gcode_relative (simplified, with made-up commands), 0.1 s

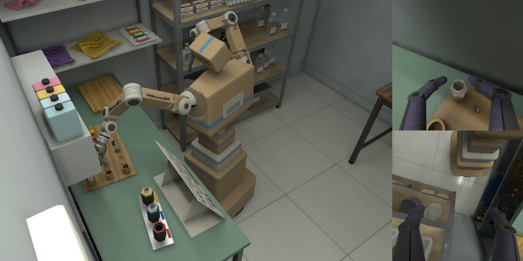R 314 -146 238, 0 0 -100, 0 100 0, 126, tips 0 -74 146, 0 74 147. L 174 822 134, -21 82 -53, 97 25 0, 42, tips 0 30 146, 0 -29 147. Base. Camera -976 1237 1400, 50 -53 -68, -73 -68 -1

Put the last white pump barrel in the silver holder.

T2 G91 G1 X0.6 Y0.1 Z-2.6
